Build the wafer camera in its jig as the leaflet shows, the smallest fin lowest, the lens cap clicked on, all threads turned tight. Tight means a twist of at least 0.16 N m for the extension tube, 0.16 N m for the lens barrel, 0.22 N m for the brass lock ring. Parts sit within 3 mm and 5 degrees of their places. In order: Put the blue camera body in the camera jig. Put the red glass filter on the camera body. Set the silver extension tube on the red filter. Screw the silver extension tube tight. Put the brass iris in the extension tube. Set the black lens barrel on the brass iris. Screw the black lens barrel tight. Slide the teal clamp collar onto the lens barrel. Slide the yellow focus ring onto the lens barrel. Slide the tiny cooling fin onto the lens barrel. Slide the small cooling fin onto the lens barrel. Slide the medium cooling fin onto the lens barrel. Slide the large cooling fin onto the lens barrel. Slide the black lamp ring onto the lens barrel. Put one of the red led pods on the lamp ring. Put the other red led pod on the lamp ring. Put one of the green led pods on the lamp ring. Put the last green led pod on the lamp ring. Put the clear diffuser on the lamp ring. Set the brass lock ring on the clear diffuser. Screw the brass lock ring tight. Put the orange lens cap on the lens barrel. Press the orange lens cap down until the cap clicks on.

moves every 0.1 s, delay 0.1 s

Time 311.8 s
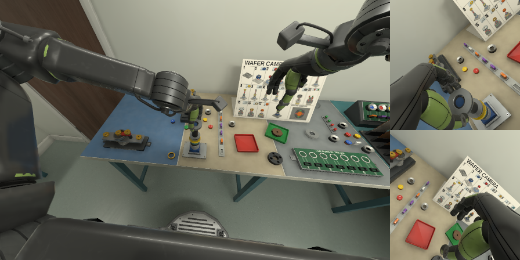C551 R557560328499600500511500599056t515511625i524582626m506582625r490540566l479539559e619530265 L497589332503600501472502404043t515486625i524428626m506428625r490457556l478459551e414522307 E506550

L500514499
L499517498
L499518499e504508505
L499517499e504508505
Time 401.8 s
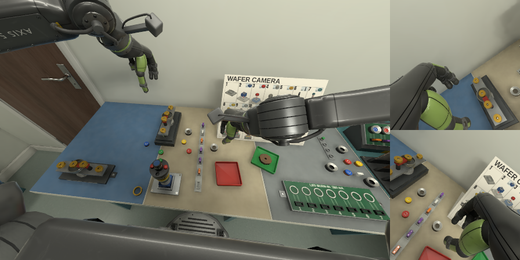C551 R525589316486599503505498600014t515527625i515567626m507543574r491540566l478539560e605527283 L459560350500600500490500401063t515493625i524415626m506414626r490459566l478461560e390519288 E506550

R556513513499538493500
R555514513499538493500
R555514512498537494500
R556514513497535494500
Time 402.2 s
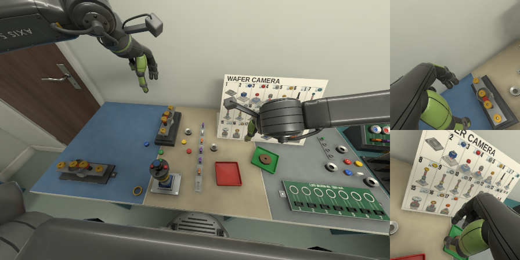C551 R552595323498600506563497578014t515527625i515567626m507543574r491540566l478539560e609529280 L459560350500600500490500401063t515493625i524415626m506414626r490459566l478461560e390519288 E506550

R556513513497531495500
R557513512498519497500e517510483
R557514512499507499500
R556513511
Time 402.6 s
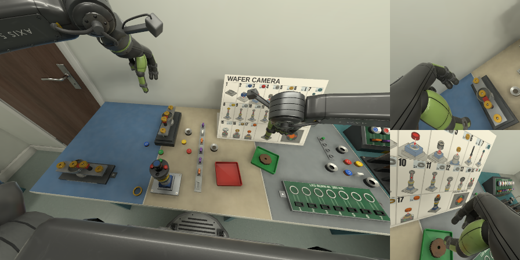C551 R574601327503600503582496557014t515527625i515567626m507543574r491540566l478539560e613533276 L459560350500600500490500401063t515493625i524415626m506414626r490459566l478461560e390519288 E506550

R556513511
R556513512
R555513513
R555512513
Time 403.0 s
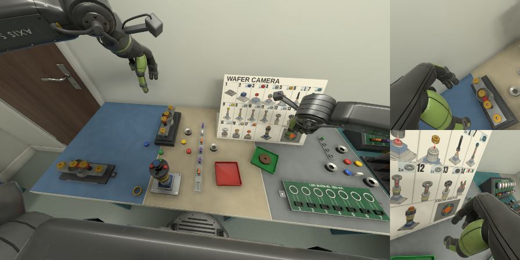C551 R601608334503600502583496556014t515527625i515567626m507543574r491540566l478539560e625541259 L459560350500600500490500401063t515493625i524415626m506414626r490459566l478461560e389519288 E506550

R555512512
R555512512
R555513512
R555512513
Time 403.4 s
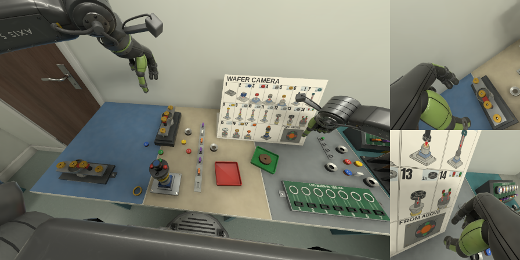C551 R623613338503600502583496556014t515527625i515567626m507543574r491540566l478539560e627545254 L459560350500600500490500401063t515493625i524415626m506414626r490459566l478461560e389519288 E506550

R555512513
R554512513
R553512513
R546509512
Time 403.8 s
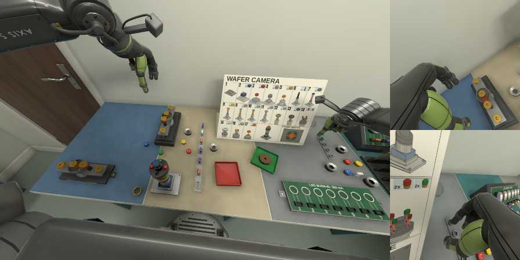C551 R650620344503600501583496556014t515527625i515567626m507543574r491540566l478539560e627549255 L459560350500600500490500401063t515493625i524415626m506414626r490459566l478461560e389519288 E506550

R534506510
R518502506
hold
R498498500
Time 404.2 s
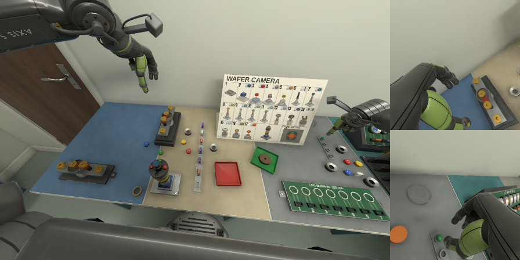C551 R660622346503600502583496556014t515527625i515567626m507543574r491540566l478539560e625551259 L459560350500600500490500401063t515493625i524415626m506414626r490459566l478461560e389519288 E506550

hold
hold
hold
R498499500
R497499500
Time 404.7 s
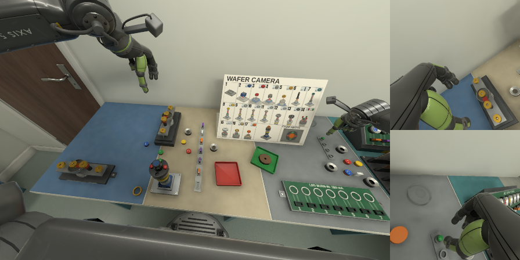C551 R660622347504600502582496556014t515527625i515567626m507543574r491540566l478539560e625551259 L459560350500600500490500401063t515493625i524415626m506414626r490459566l478461560e389519288 E506550

R497498500
hold
R498498499
hold
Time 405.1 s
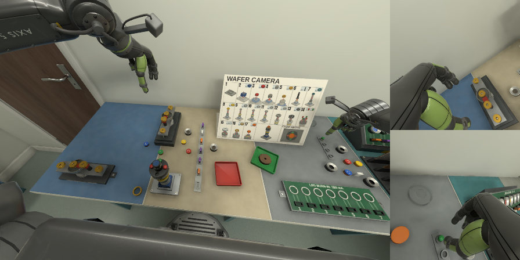C551 R659622347504600502582496556014t515527625i515567626m507543574r491540566l478539560e625551259 L459560350500600500490500401063t515493625i524415626m506414626r490459566l478461560e389519288 E506550

R498501498
R496508495
R495515493
R497517495
R498515498
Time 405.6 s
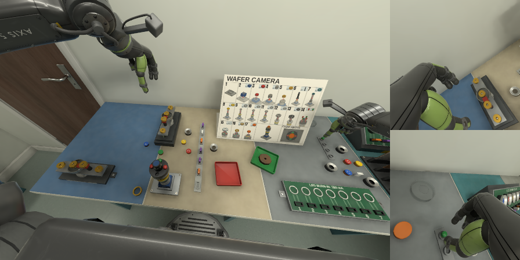C551 R658627345504600502582496556014t515527625i515567626m507543574r491540566l478539560e626552259 L459560350500600500490500401063t515493625i524415626m506414626r490459566l478461560e389519288 E506550

R499512499
R499508500
R499505500
R499502499
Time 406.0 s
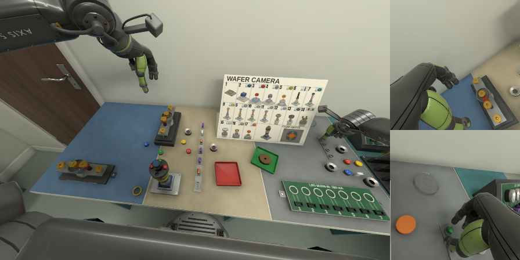C551 R658632345504600502583496556014t515527625i515567626m507543574r491540566l478539560e625554260 L459560350500600500490500401063t515493625i524415626m506414626r490459566l478461560e389519288 E506550

R499500499
hold
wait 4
R499497498
hold
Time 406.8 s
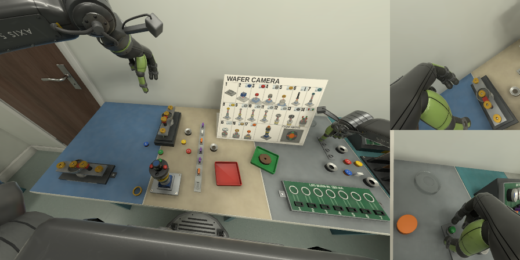C551 R658633345504600502582496556014t515527625i515567626m507543574r491540566l478539560e625554261 L459560350500600500490500401063t515493625i524415626m506414626r490459566l478461560e389519288 E506550

R499498499
hold
hold
R500499499t500506500i500494500
R501499500
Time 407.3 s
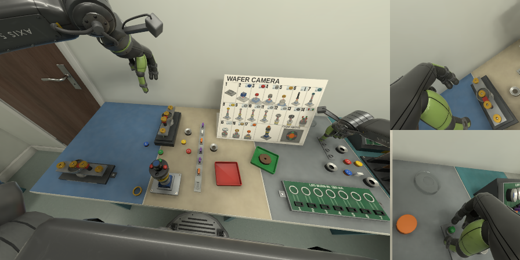C551 R658633345504600502582496556013t515527625i515567626m507543574r491540566l478539560e625554261 L459560350500600500490500401063t515493625i524415626m506414626r490459566l478461560e389519288 E506550

Rt500506500i500494500
R499498499t500505500i501494500
Rt500505500i501494500
Rt500505500i501494500
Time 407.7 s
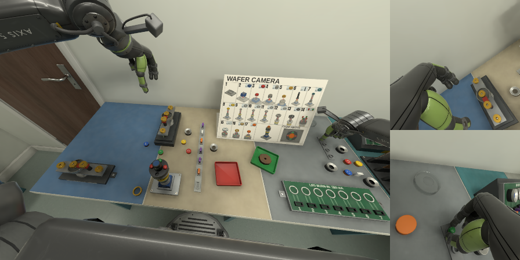C551 R659633345504600502582496556002t515534625i516559626m507543574r491540566l478539560e625554261 L459560350500600500490500401063t515493625i524415626m506414626r490459566l478461560e389519288 E506550

Rt500503499i500496499
Rt501507497i501492497m500500498r500500498l501500498
R499498499t501512496i502488495m500500497r500500497
R499494499t501512496m500500497l501500497
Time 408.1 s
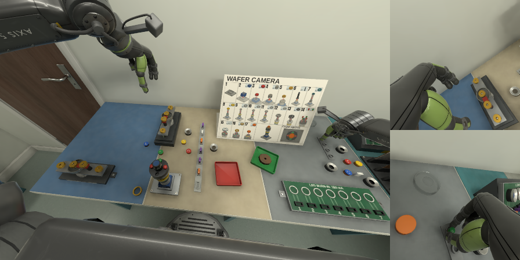C551 R659633345504600502582496556000t515535625i516557626m507543573r491540565l479539559e625554261 L459560350500600500490500401063t515493625i524415626m506414626r490459566l478461560e389519288 E506550

R499489499t501513496i502488496m500500497r500500497
R499482499m500500497r500500497l501500497
R496476499m500500497
R485469495m500500497r499500497l500500498e504488487
